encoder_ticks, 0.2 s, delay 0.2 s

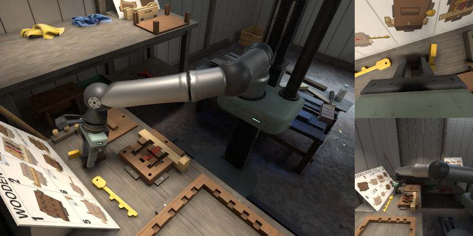R joints 160 -75 108 71 81 64 141, 737 -158 29, 31 -6 -95, -20 -98 0, 39. Torso joints 482. Base. Camera 911 340 622, -58 -49 -66, -68 73 6
3870,1194,3275,2860,2974,2776,3651,39,482,0,0,2048

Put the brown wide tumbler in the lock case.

3870,1195,3278,2859,2972,2774,3652,0,483,0,0,2048
